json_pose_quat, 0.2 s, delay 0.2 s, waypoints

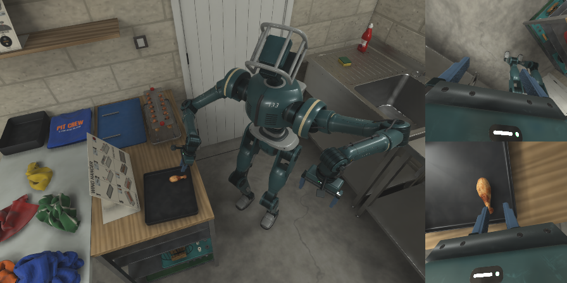R 474 -250 896, 33 -22 -92, -54 -84 1, 31. L 352 411 1171, 0 0 -100, 0 -100 0, 110. Base. Camera 932 482 1998, -47 -49 -73, -67 74 -6
{"right": {"position": [0.474, -0.250, 0.896], "rotation": [0.062, 0.940, -0.273, 0.196], "gripper": 0.031}, "left": {"position": [0.352, 0.411, 1.171], "rotation": [0.000, -1.000, 0.000, 0.000], "gripper": 0.110}, "base": [0.000, 0.000, 0.000]}

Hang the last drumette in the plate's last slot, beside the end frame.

{"right": {"position": [0.487, -0.228, 0.884], "rotation": [0.059, 0.939, -0.273, 0.199]}, "left": {"position": [0.352, 0.411, 1.170]}}
